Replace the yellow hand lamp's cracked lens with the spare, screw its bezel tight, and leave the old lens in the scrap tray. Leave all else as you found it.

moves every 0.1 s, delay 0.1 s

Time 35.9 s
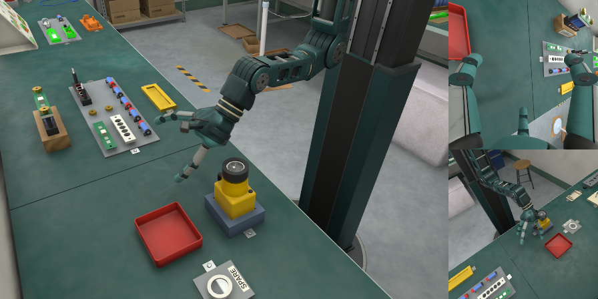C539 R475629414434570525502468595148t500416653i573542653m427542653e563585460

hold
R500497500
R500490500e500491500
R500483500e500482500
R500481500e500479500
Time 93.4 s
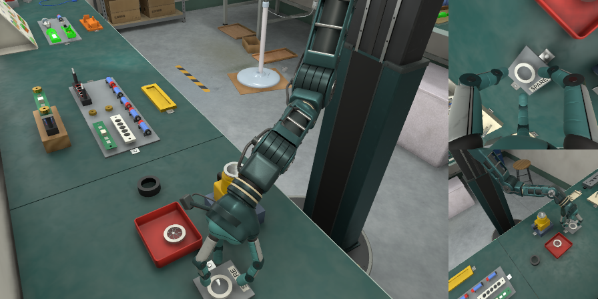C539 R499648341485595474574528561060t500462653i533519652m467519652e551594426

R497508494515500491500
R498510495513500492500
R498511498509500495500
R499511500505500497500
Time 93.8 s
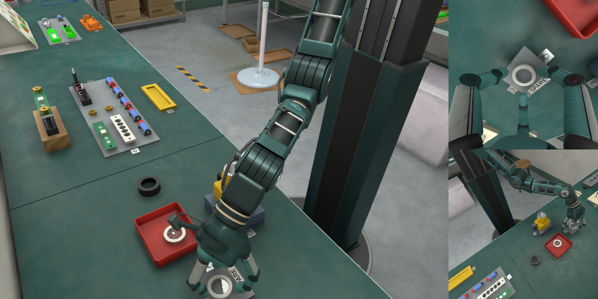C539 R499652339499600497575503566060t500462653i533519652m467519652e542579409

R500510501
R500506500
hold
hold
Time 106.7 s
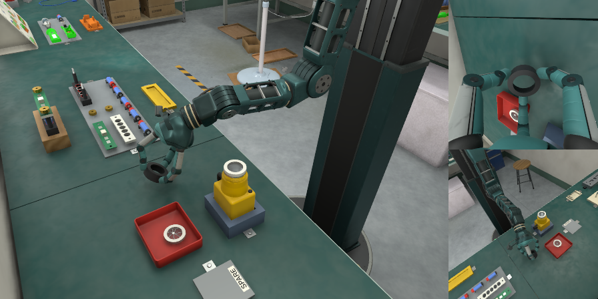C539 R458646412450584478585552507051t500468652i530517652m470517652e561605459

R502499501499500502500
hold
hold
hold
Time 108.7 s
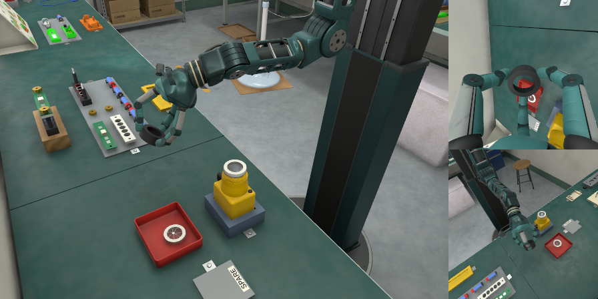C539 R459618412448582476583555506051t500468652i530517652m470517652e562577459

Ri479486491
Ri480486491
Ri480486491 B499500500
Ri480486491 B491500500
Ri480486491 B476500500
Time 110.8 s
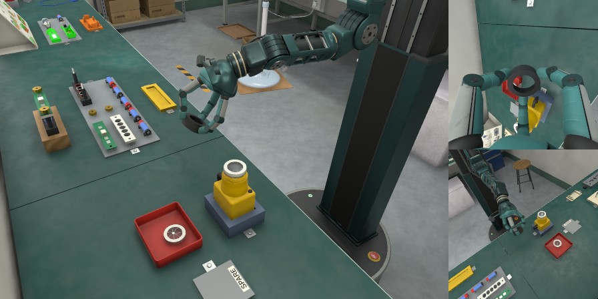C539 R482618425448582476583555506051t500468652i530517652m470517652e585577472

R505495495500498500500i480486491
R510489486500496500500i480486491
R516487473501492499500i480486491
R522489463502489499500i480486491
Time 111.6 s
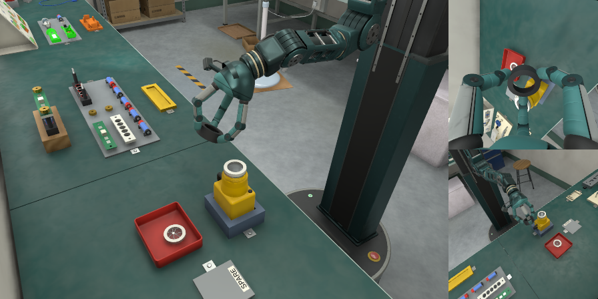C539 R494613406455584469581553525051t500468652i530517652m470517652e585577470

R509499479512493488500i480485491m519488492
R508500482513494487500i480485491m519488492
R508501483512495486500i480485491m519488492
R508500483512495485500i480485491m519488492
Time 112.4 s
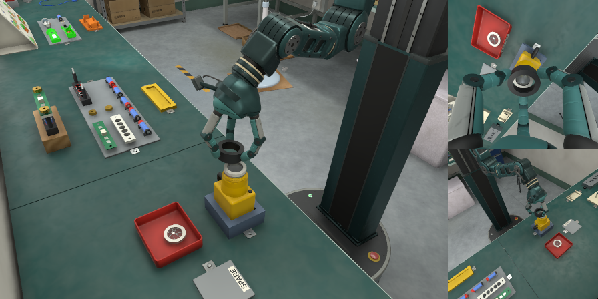C539 R504614390494600495585508551051t500468652i530517652m470517652e566569448

R503507494504498495500i480485491m519488492
R502506498i480485491m519488492
Ri480485491m519488492
Ri480485491m519488492
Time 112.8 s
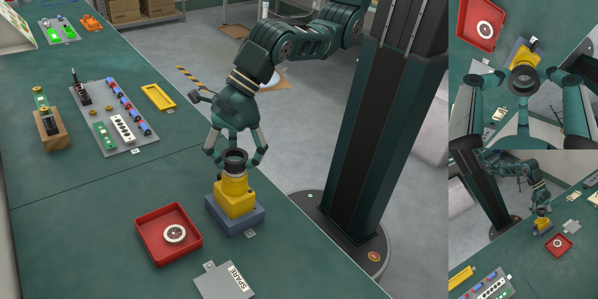C539 R506616388500600500584500554051t500468652i530517652m470517652e565567446

R500500500i480485491m519488492
Ri480485491m519488492
Ri480485491m519488492
Ri480485491m519488492
Ri480485491m519488492
R499502500i480485491m519488492
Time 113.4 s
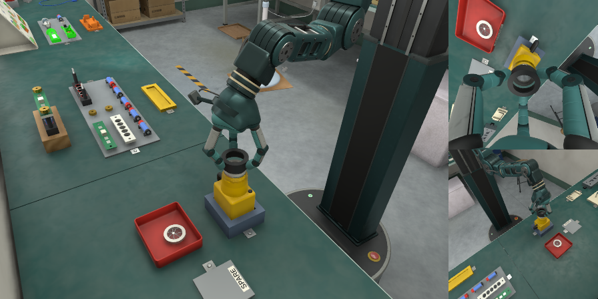C539 R506617388500600500585500553051t500468652i530517652m470517652e565567446

R499503501i480485491m519488492
R499504501i480485491m519488492
R500505500i480485491m519488492
R500506500i480485491m519488492
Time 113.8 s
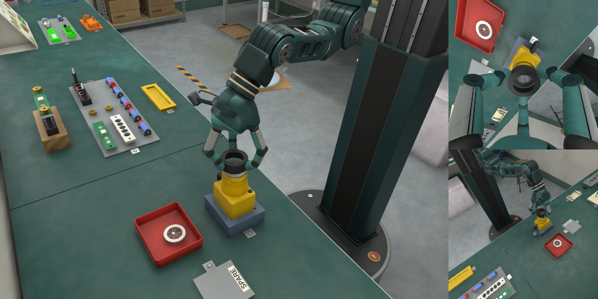C539 R505618388500600500585500553051t500468652i530517652m470517652e565567446

R500507500i480485491m519488492
R500508500i480485491m519488493
R501510500i480485491m518488493
R501511500i480485491m518488494
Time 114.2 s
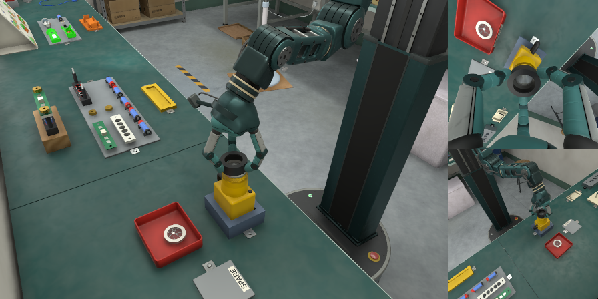C539 R505619388500600499585500553051t500467652i530517652m471517651e564567446

R501511500i480484491m518489494
R501511501i481484491m517489494
R501512501i479488492m519489494
hold
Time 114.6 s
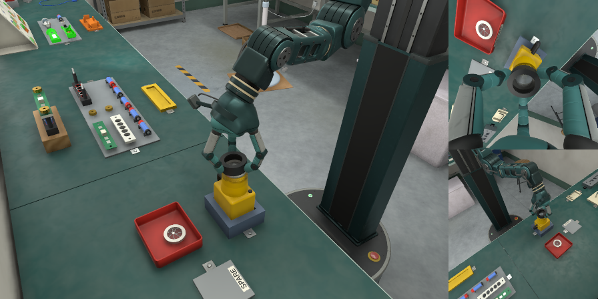C539 R505619388500600499584501553051t500467652i530517651m471517650e564567446

hold
R501506501
R501502501
R501500500501500501500
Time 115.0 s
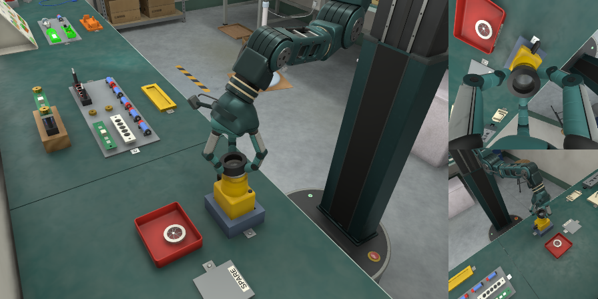C539 R505619388500600499585500553051t500467652i530517651m471517650e564567446

R501497500
R501496500
R501496500m521488492
R501497500
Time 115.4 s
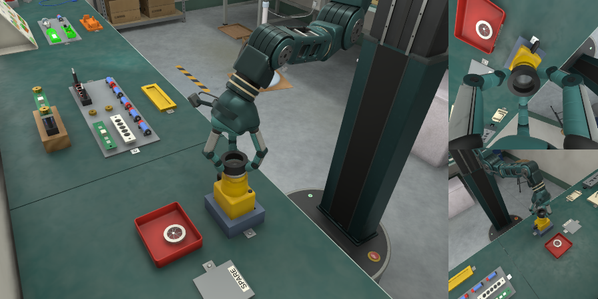C539 R505618388500600500585500553051t500467652i530517652m471517651e565567446

R501499500
hold
hold
hold
R501500500500500501500
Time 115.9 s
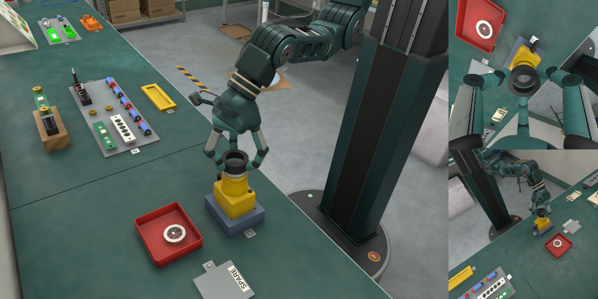C539 R506617388500600500584500553051t500467652i530517652m471517651e565567446

R501500500501500502500
R501501500501500502500
R500501499
R500503500
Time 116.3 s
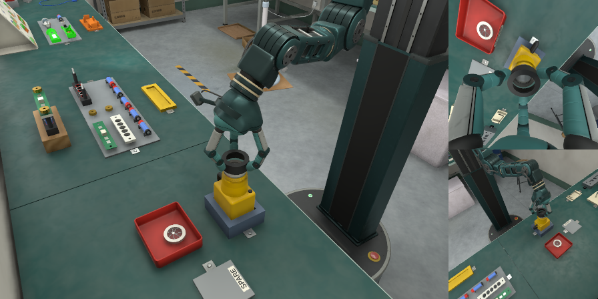C539 R506618388497600501584502553051t500467652i530517652m471517651e566568446

R499503500
R500504500
R500505500
R500505500
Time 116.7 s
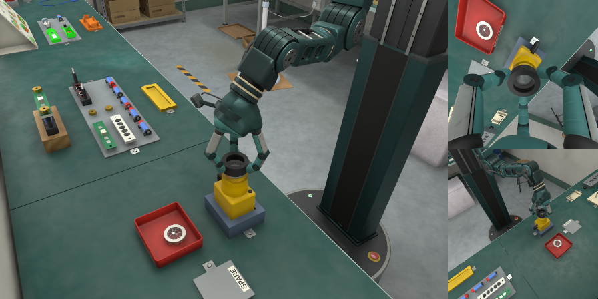C539 R506619388497600501584502554051t500467652i530517652m471517651e566568446

R500505500
R500504500
R500504500t500516494i479489492m521488490
R500503500
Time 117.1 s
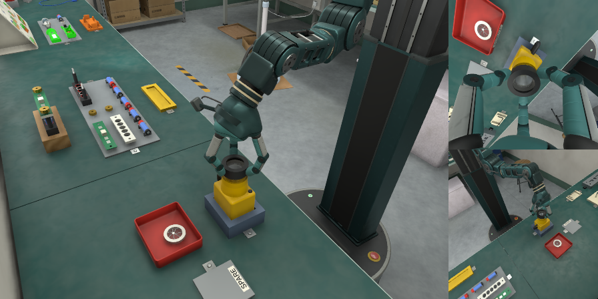C539 R506621388497600501584502553051t500467652i530517652m471517651e566568446

R500502500
R500501500
R500501500
hold
hold
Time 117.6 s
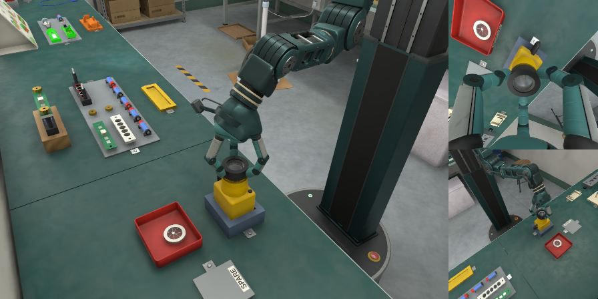C539 R506622388497600501584502553051t500467652i530517652m471517651e566568446

R499501500499509499500t500514495i481490493m519489492
R499500501499519498500t500513496i483491494m517490493
R500501501499530498500t500512497i484492495m516491494
R500501500499538499500t500511497i485493496
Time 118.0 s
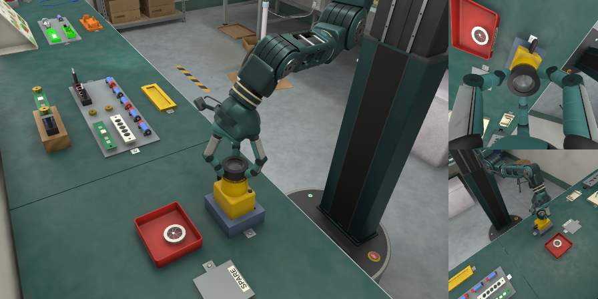C539 R506622388499600500593501538051t500467652i530517652m471517651e566567445

R500501500500548499500i486493496m515492494
R500501500500554499500t500510497i486494496
R500501500500557500500i486494496
R500501500500558500500i486494496
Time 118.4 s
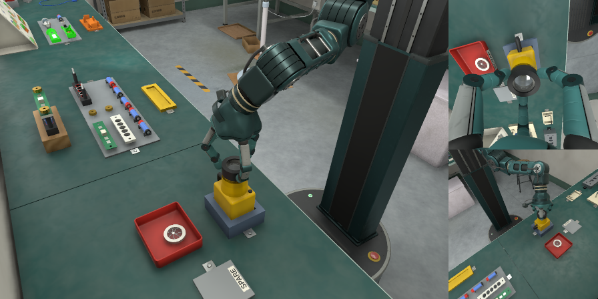C539 R506622388500600500595500470052t500467652i530518652m470517651e563562437

R500501499499558499500i487494496
R500501500497558498500i487494496
R500501500493557497500i487494496
R500501501490557497500i487494496
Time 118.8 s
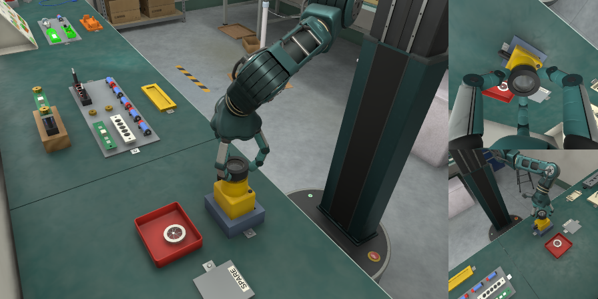C539 R506622388500600496533496406052t500467652i530518652m471517651e551545424

R500501501490557499500t500509498i487494497
R500501500491558500500i487494496
R500501499494558501500i486494496
R500501498496557501500i486494496m514492494
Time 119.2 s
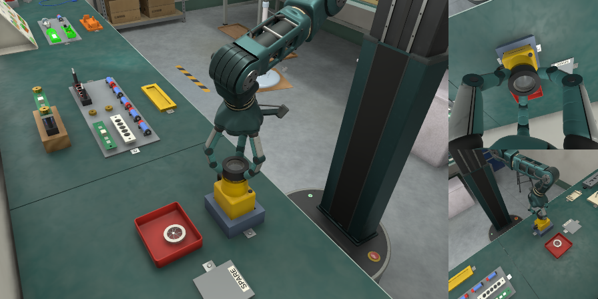C539 R506622389493599488454486412052t500467652i531518652m470517652e545542426

R499501497498557501500i486494496
R498501497498558501500i486494496
R498501497499558502500i486494496
R498501498499558502500i486494495
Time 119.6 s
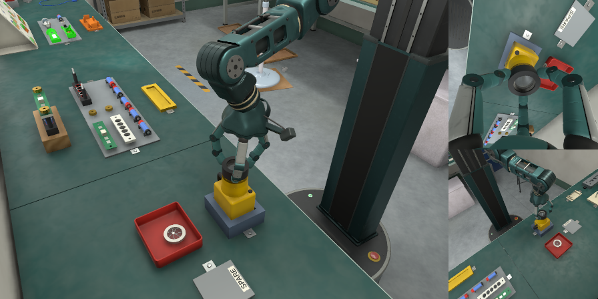C539 R507622388486599497405485473052t500467652i531518652m470517652e544544429

R498501498499558502500i486494495
R497501498499558502500i486494495
R497501499500557502500t500508498i486494495
R497501499500557502500i486495495
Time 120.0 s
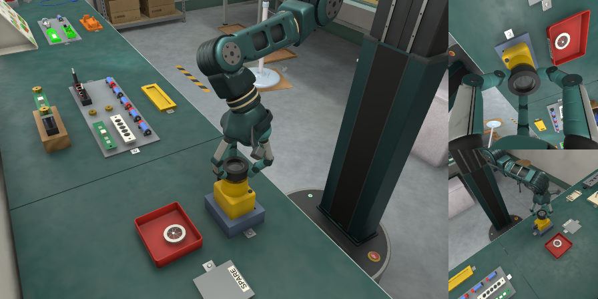C539 R507622388488599508415485551052t500467652i531518652m470517652e547552435

R497501499500558502500i486495495
R497501500500558502500i486495496
R497501501501558501500i486495496
R498501501501557501500i486495496
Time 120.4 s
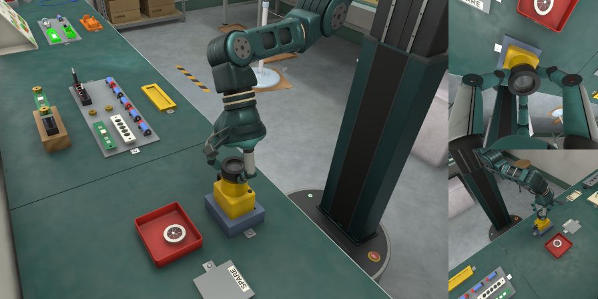C539 R506622388496599514470486594052t500467652i531518652m470517651e551557440

R498501501501552501500i486495496
R499501501501545501500i486495496
R499501501502535500500i486495496
R500501501502525500500i486495496
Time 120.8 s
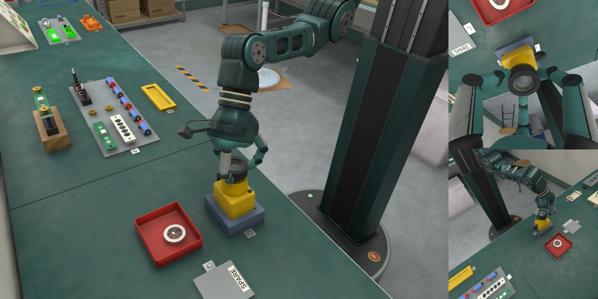C539 R506622387506599513539486591052t500467652i531518652m470517651e556562442

R500501501501513500500i486495496
Ri486495496
Ri485495496
Ri485495496
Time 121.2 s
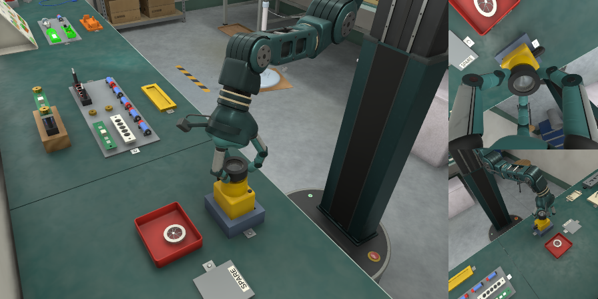C539 R506622387507599512553486583052t500467652i531518653m470517651e558562442

Rt500506499i489496497m511494496
Rt500502500i496499499m504498499
R500501501501499499500t500499500i501500500m499500500
Rt500499500i501501500
R499500500501497499500t500498500i502501500m499501500
R499500500501491500500t500498500i502501500m499501500
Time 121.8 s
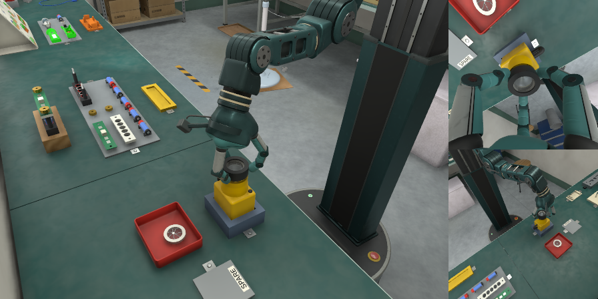C539 R506622388508599513552485584056t500465652i532519653m468518652e558562442

R500500500500483500500t500496500i503502500m497502500
R501499500500472500500
R501499500500462500500
R501500500500453500500t500498500
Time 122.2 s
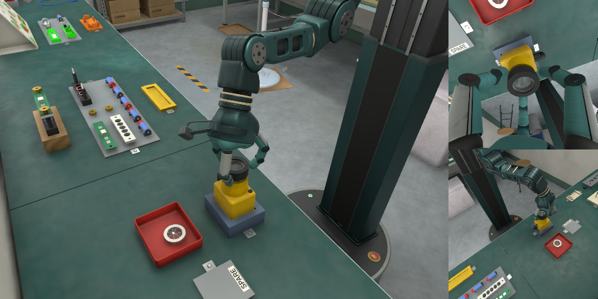C539 R506622388502599516517484597063t500461652i535520653m465520652e556561441

R501500500500447500500
R500500500500444500500
R500500500500443499500m499500501
R500500500500443499500t500499501
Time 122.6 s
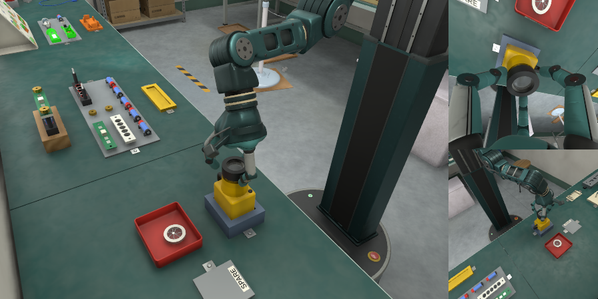C539 R506623388492599514453484587064t500460652i535520653m465520652e552558440

R500499500500444500500
R501500501500444500500
R500499501500444500500
R500499501500444500500
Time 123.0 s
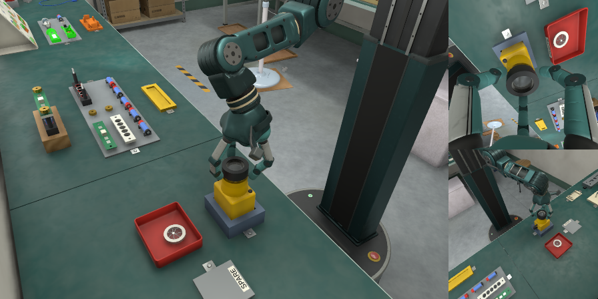C539 R506623388484599504405484526066t500459653i535520653m464521653e547551435

R500500500500444500500
R500500500501444500500
R500499500501443500500
R500499500500443500500
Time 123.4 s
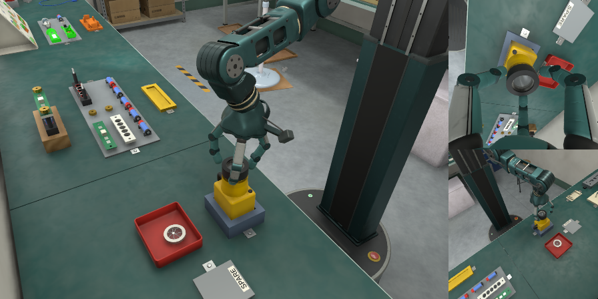C539 R506622388487599490421484441066t500459653i535520653m464521653e544543428

R500500501500444500500
R499500501501444500500
R499500500501444500500
R499500500500444500500
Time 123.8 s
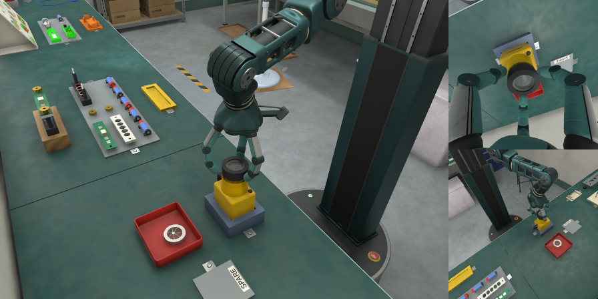C539 R505622388498599484488484402066t500459653i535520653m464521653e548545427

R500501500500444500500
R500500500500443501500
R500500499500444501500
R500500500500449500500
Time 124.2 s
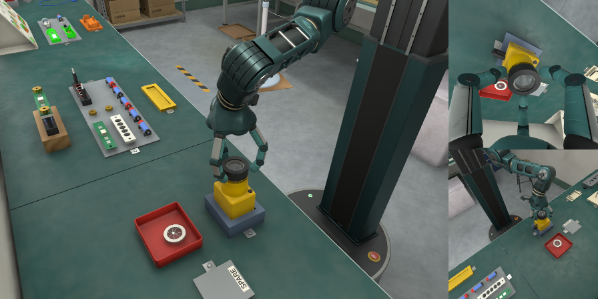C539 R506622388510599487562484423066t500459653i535520653m464521653e554554431

R500500500501456500500
R500500500500466500500
R500500499500475500500
R500500500500487500500
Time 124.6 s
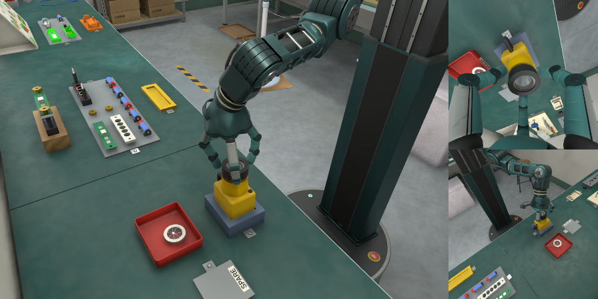C539 R506622388515599494590484460066t500459653i535520653m464521653e556557434

hold
hold
hold
Rt500506500i495497500m505497500
R500501500500501500500
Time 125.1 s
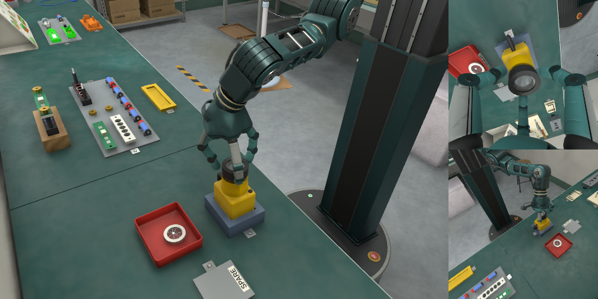C539 R506622388515599495593484467063t500460653i535520653m465520653e557558435

R500500500500502500500t500506500i495497500m505497500
R500500500t500502499i498499499m502499499
Rt500505498i493496498m507496498
R500500500500502500500t500510497i487493496m512493496
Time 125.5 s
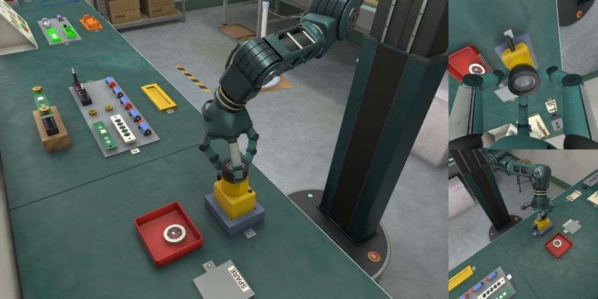C539 R506622388515599495593484466055t500465652i531518652m469518652e557558435

R500499500500509500500t500512496i484491494m515491494
R500499501500518500500
R500499501500529500500
R501499501500538500500
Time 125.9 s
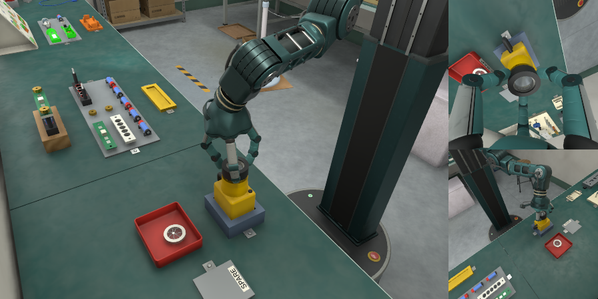C539 R506623388513599491582484445052t500467652i530517652m470517652e556556433

R501499500500547500500t500510497
R501499500500552500500
R501499500500555500500
R501499500499556500500
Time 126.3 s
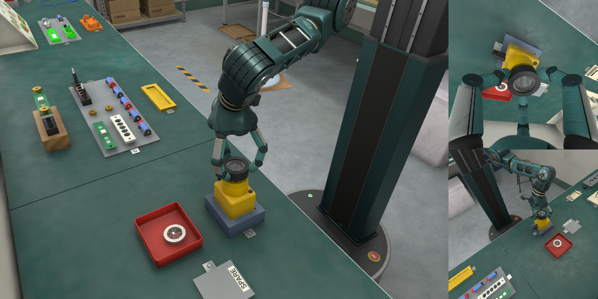C539 R506623388504599485526484405052t500466652i530517652m470517652e551550429

R500499499499557500500
R500499499500557500500
R500499499500556500500
R500499499499556500500
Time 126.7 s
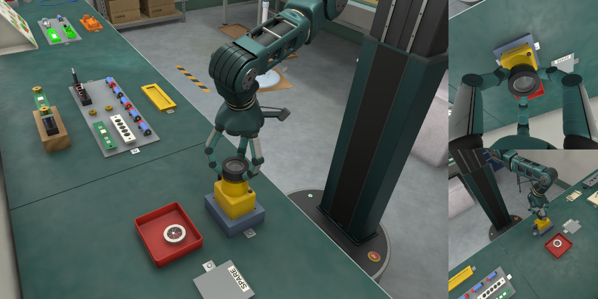C539 R506623388493599486458484411052t500466652i530517652m470517652e547545427

R500499499499557500500
R499499498499557500500
R499499498499556500500
R499499498499556500500
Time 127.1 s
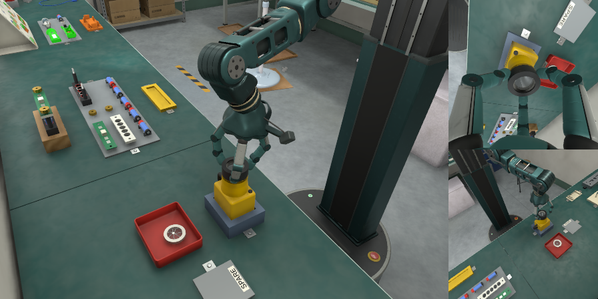C539 R506623388484599497404484478052t500466652i530517652m470517652e544545430

R499500499499557500500
R499500499499557500500
R499499499499556501500
R498500500500556501500
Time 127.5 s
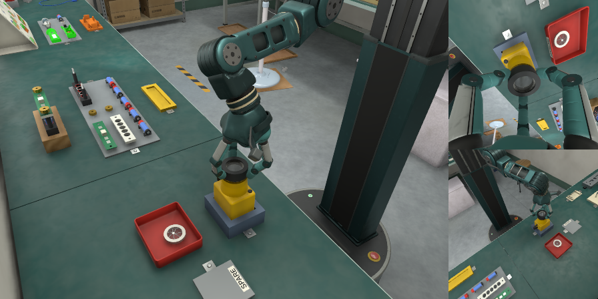C539 R506623388486599507412485546052t500466652i530517652m470517652e546551434

R498500500500556500500
R498499500500557500500
R499500501500557501500
R499500501500555501500
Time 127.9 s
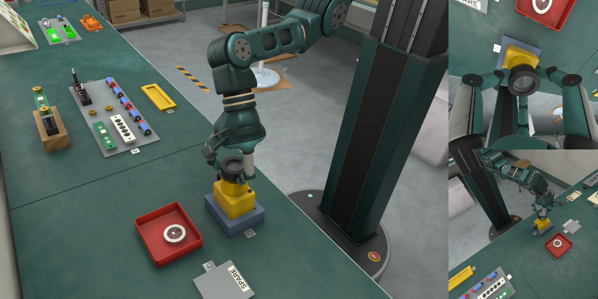C539 R506623388497599516482484597052t500466652i530517652m470517652e553559440

R499500501500550500500
R499500501500544500500
R499499501500534501500
R500499500500525501500
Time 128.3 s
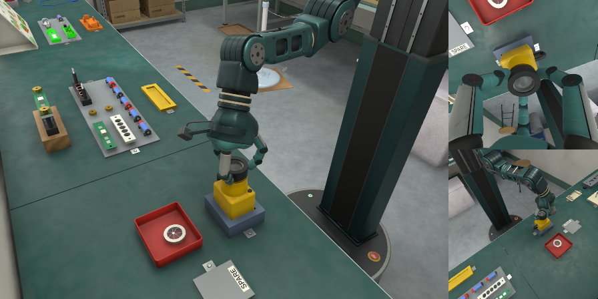C539 R506623388507599514543485589052t500466652i530517652m470517652e557562442

R500500500500514500500
hold
hold
R500499501500499500500t500508498i489494497m511494497
